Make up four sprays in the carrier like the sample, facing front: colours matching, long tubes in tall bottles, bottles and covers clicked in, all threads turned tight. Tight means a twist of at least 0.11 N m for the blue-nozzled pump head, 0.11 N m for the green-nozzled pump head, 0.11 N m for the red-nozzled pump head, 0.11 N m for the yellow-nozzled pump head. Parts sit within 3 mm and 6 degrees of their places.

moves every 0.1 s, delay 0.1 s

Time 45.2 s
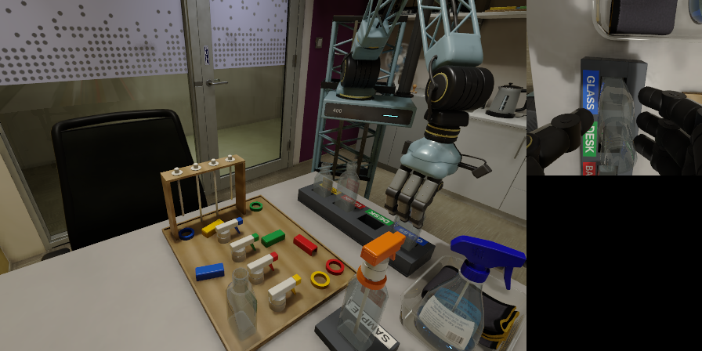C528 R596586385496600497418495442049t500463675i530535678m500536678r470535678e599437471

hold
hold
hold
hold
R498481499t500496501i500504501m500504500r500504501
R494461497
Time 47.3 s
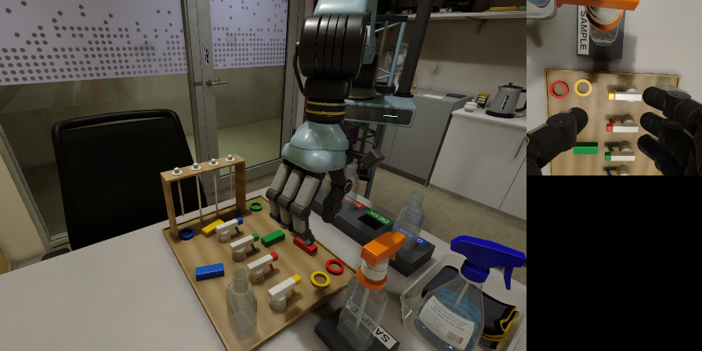C528 R522572347498599488419492443058t500458676i530539678m500540678r470540678e560467456

R450511475497500500500
R456509478
R463508481497501501500
R473506485
R486502492
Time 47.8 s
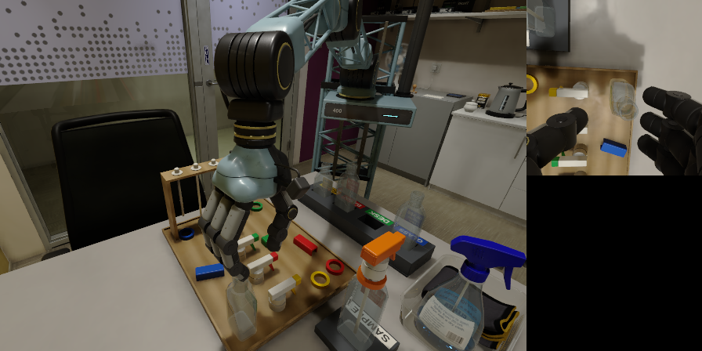C528 R499577335499599485418490443058t500458676i530539678m500540678r470540678e549494448

hold
R501499500
hold
R500508500
R500526501
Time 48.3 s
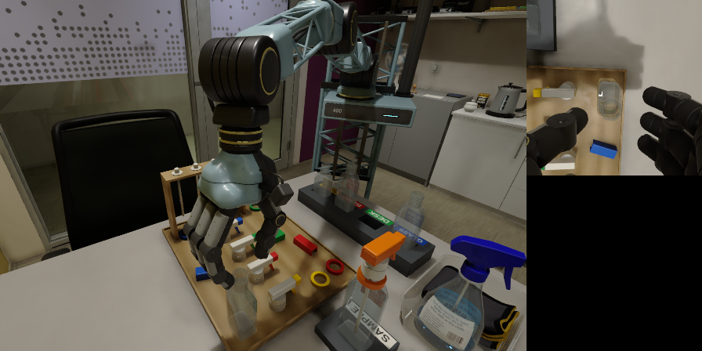C528 R497577334498599484418489444058t500458676i530539678m500540678r470540678e549495448

R500544501
R500550501
R500544500
R500532500
R500521500
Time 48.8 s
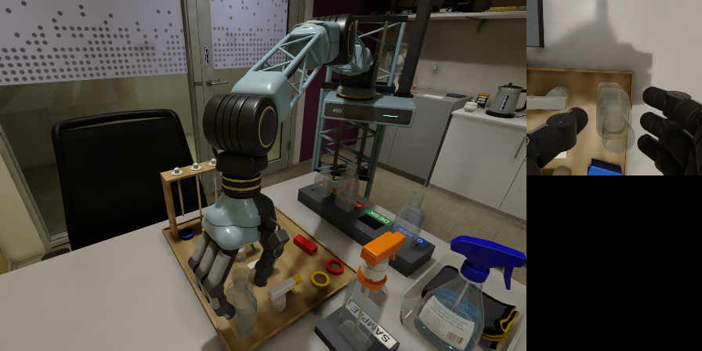C528 R497598334498599484418490444058t500458676i530539678m500540678r470540678e547504446

R500509500
hold
R500499500
Rt500503500i500497500m500497500r500498500
Rt500507500i500493500m500494500r500494500
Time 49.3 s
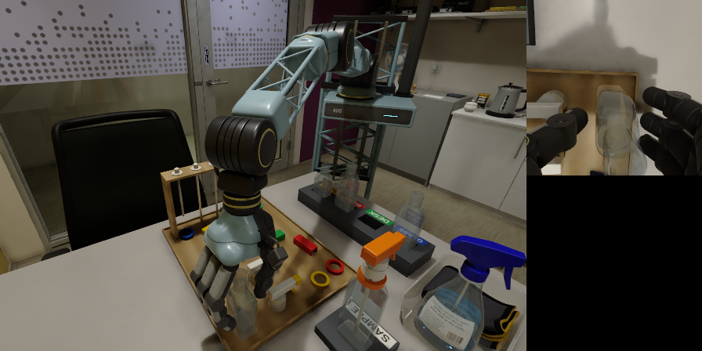C528 R497602334498599484418489444058t500458676i530539678m500540678r470540678e547505446

Rt500510500i500490500m500490500r500491500
Rt500512500i500488500m500489500r500489500
Rt500505500i500494500m500495500r500490500
Rt500505500i500495500m500495500r500495500
Rt500503499i500498499m500498499r500499500
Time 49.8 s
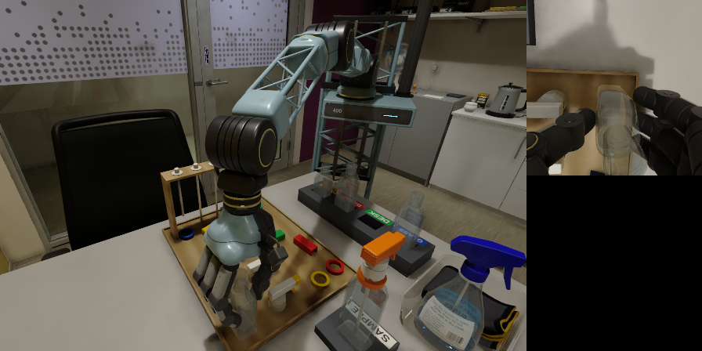C528 R497602334498599484418489444038t500468676i530528678m500530678r470528678e547505446

Rt500514496i500492498m500492498r500496499
Rt500525491i500487496m500488496r500490497
Rt500530488i500485495m500485495r500486495
Rt500527489
Ri500485496m500484496r500486496
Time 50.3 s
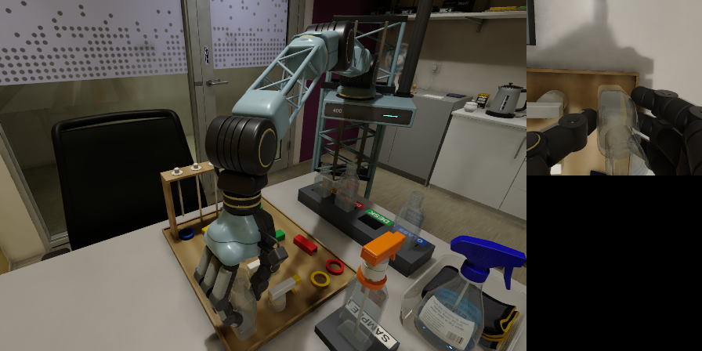C528 R497602334498599484418489444032t500472675i530526678m500528678r470526677e547505446

Rt500525490r500487496
hold
Rm500485496
R501493501t500524491i500486496r500488497
R503476502t500523491i500487496m500486496
R507463506r500489497e500467509
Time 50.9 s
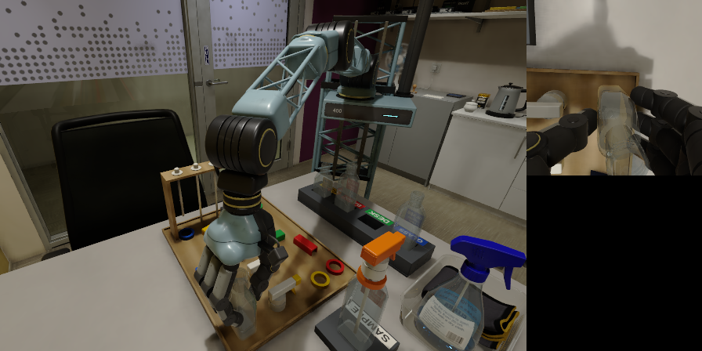C528 R497600334498599484418489444032t500472675i530526678m500528678r470526677e548502447

R515461513t500522492e502451515
R522468519e506445518
R530476524
R535485528i500488496m500487496
R538491531t500521492
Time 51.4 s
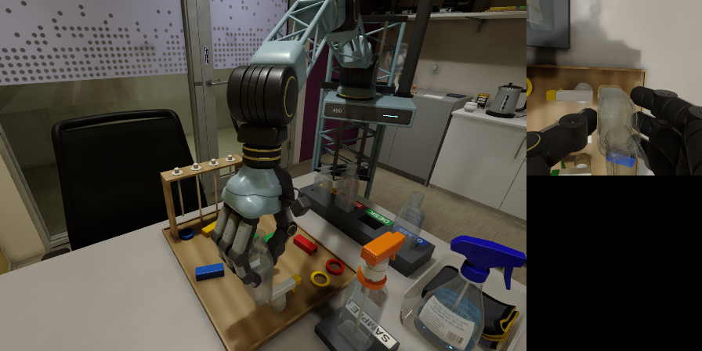C528 R508584343498599483418489444032t500472675i530526678m500528678r470526677e552473456

R543496535
R547500539
R549502540
R550503540
R550504540
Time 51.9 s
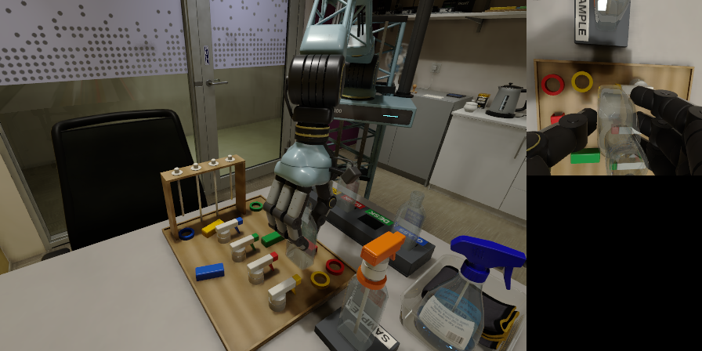C528 R531583363498599483418488444032t500472675i530526678m500528678r470526677e564450468

R549505540
R549504539
R549504539
R549504540
R549504540
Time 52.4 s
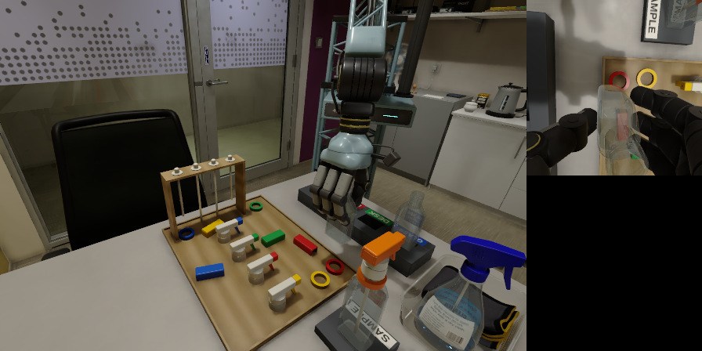C528 R557586384498599483418489444032t500472675i530526678m500528678r470526677e577435478

R549504539
R547504537
R540503533
R529502525
R515501513
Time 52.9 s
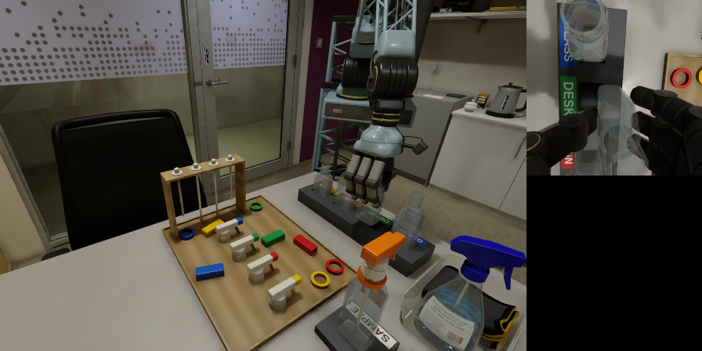C528 R580588404498599483418489444032t500472675i530526678m500528678r470526677e590427486

hold
Rt500523491i500487496m500486496
Rt500524491i500486496m500485496r500488496
Rt500525491
Rr500487496
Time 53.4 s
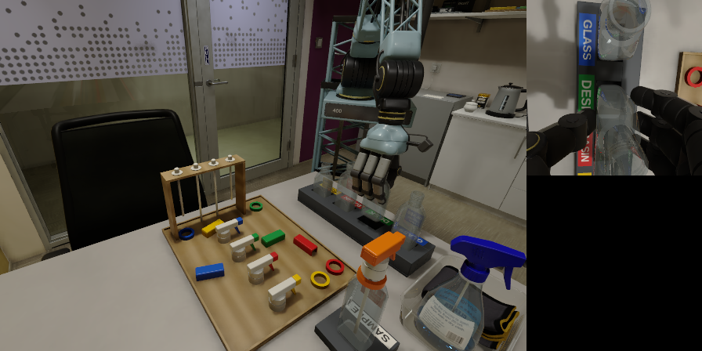C528 R582588406498599484418489443033t500471675i530526678m500528678r470527677e591427486

R501503500501500500500
R502506499501500501500e502503493
R502509499e503504492
R501509499500500501500e502505492
R501510500e500506493
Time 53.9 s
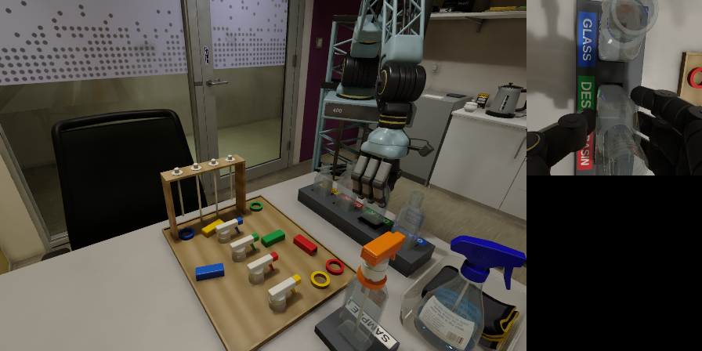C528 R583591405497599485418489443034t500471675i530526678m500528678r470526677e591428483

R500511500
R500514501
R500518500t500524491r500488497
R500520500
R500518500
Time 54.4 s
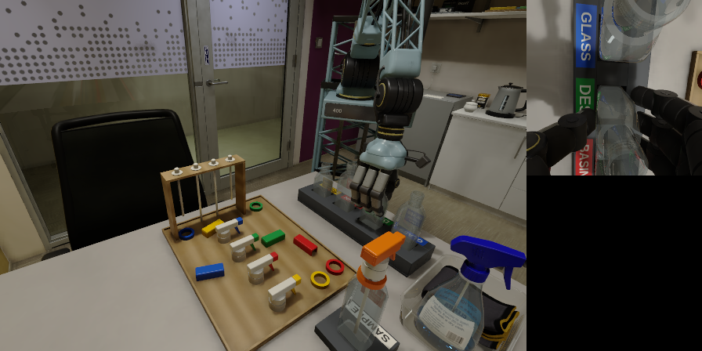C528 R583599405497599485418489443034t500471675i530526678m500528678r470527678e591433477

R500515501
R500512500
R500510500
R500513500
R500512500t500525490m500485496
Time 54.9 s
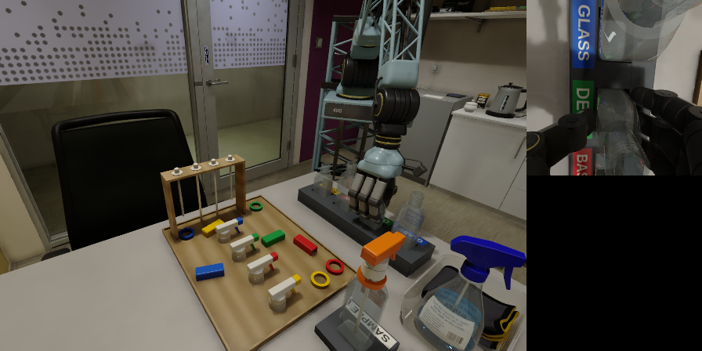C528 R583603405497599484418488443033t500472675i530526678m500528678r470527678e591435474

R500512500t500527490m500484496r500487496
R500510500t500527489i500485495r500486496
R500506500
R500504500
R500503500
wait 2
R500501500t500518494i500490497m500489497r500491497
R500499500t500504499i500497500m500497500r500498500
R500499499t500499500i500501500m500501500r500501500
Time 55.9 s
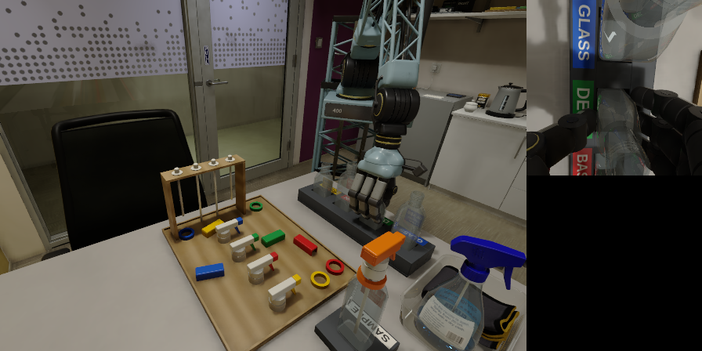C528 R583603405497599484418489443034t500471675i530526678m500529678r470527678e591435475

hold
Ri500501500m500501500r500501500
R500499500t500500499i500501500m500501500r500501500
R500494500t500497500i500504500m500504500r500504500
R500489500t500493500i500509500m500506500r500507500
R500483500t500492501m500505500
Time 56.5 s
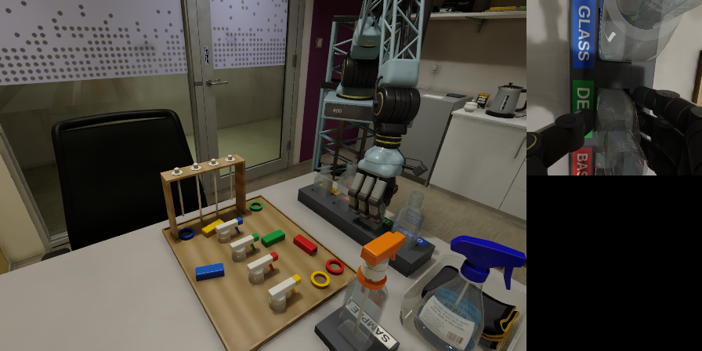C528 R583601405497599485418489443041t500468675i530530678m500532678r470531678e591433476

R500481500t500495501i500505500r500504500
R500487500t500498501i500501500r500501500
R500495500
hold
hold
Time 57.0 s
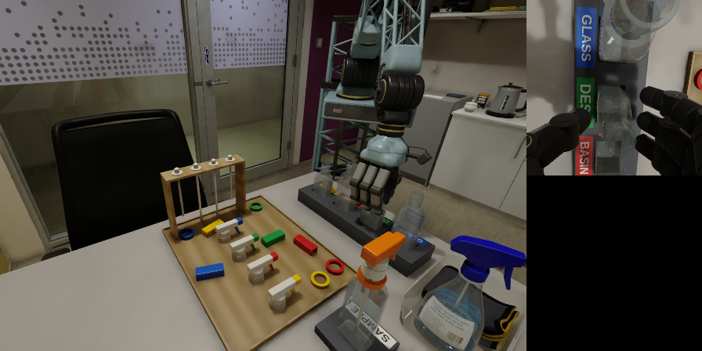C528 R583595405497599485418489443050t500462676i530536678m500536678r470536678e592430480

Rr500501500
Rt500492503i500512502m500508502r500512502
Rt500474505i500537503m500525504r500537503
Rt500457503i500571490m500543502r500561496
Rt500453498i500568483m500546498r500572481
Ri500548481m500533495r500555476
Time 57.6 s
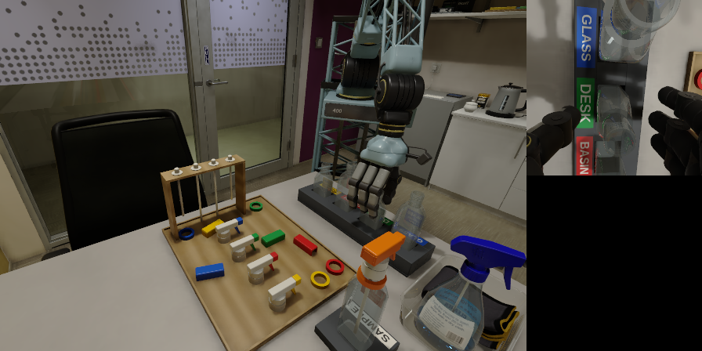C528 R583595405497599485418489443108t500435681i530584679m500566683r470580680e591430480

Rt500480495i500522487r500531481
Ri500512491r500514489
Ri500509493
R500498500t500500499m500498500
R499492500t500504499i500504497m500494500
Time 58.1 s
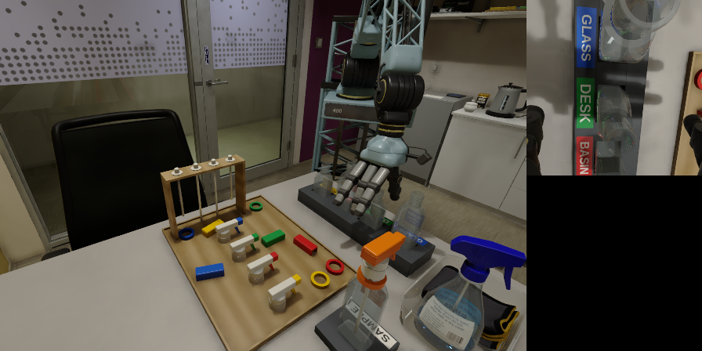C528 R583595405497599485418489443152t500408677i530622659m500590678r470624657e591430480

R499485500500499500500t500508499m500491500
R498479498500497500500t500509499m500490500
R496475496501494500500t500510500m500490500
R494476494501489500500t500509500m500490500
R491480492501486500500t500508500m500489500
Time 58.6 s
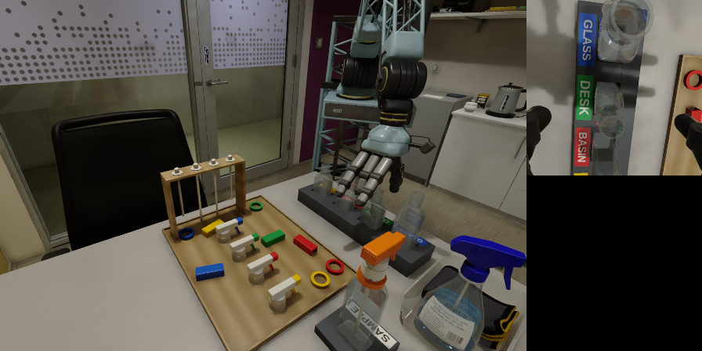C528 R582585404498599485422489438133t500420676i530625657m500576678r470625657e589426487

R490485490501485500500t500507500m500489500
R490490490501484500500t500506500m500489500
R489494489501482500500t500507500m500489500
R488496489501482500500t500507500m500489500e476507499
R488498489500482500500t500508499m500488500e476508498
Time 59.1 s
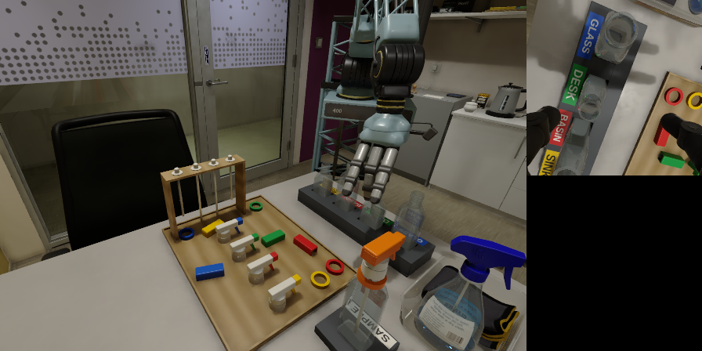C528 R576579399501599487444490417107t500430677i530625657m500560678r470625657e580427488

R489500490500483500500t500508499m500488500
R491501491500486500500t500509499m500488495
R492501492500488500500t500509500m500488490
R493502493501489500500t500510500m500489486
R492502492501488500500t500510500m500496492
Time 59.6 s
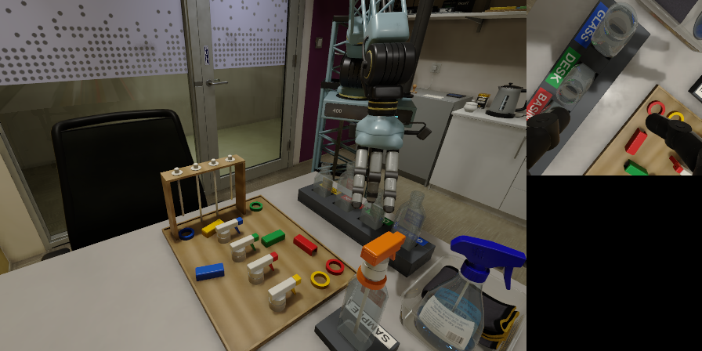C528 R572579394505599488469490405077t500441676i530625657m500541672r470625657e571431486

R490504490500485500500t500510499m500497493
R488506489500481501500t500510495
R487507487500479501500t500511490
R487508486501477501500t500510488
R485509486501477501500t500505492
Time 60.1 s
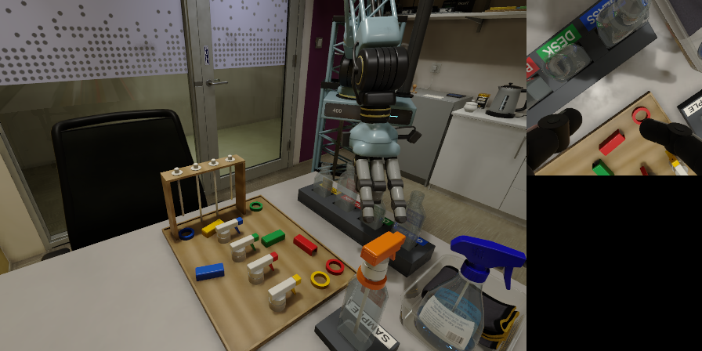C528 R566582388507599491501491400056t500456670i530625657m500536662r470625657e562439481

R485510485500477501500t500503493
R485511485500477501500t500502497m500499500
R485511486500476501500t500501502i500499501m500493498r500497502
R485512486500476501500t500498503i500500499m500499500r500501500
R486513486499477501500t500500499
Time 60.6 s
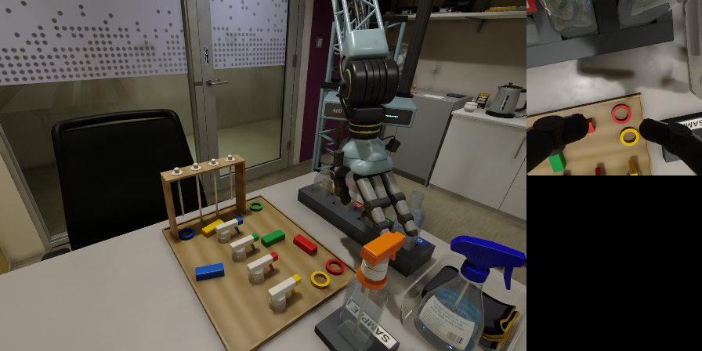C528 R558588380508600496544493410048t500462662i530625657m500533662r470623658e551450475

R486514485499477501500m500504501r500502499
R485514485499476501500i500504496
R485514485499476501500i500505496
R486515485499477502500
R486515486499477502500
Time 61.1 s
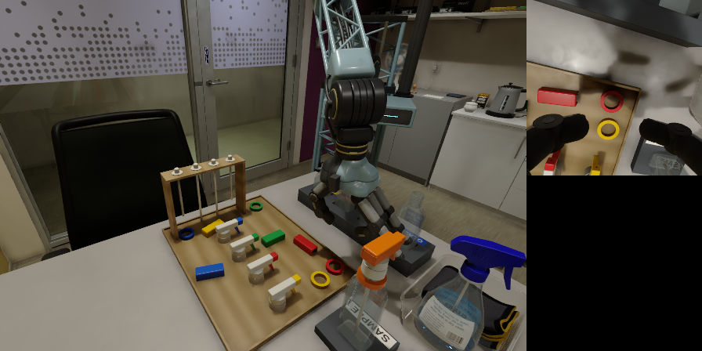C528 R550595372507600498578493438050t500462661i530623659m500536662r470625657e543463469

R486516486499477501500i500501499e485527491
R485516486499477501500e484528492
R486516486499477501500
R488515487499479501500
R489514489499481501500
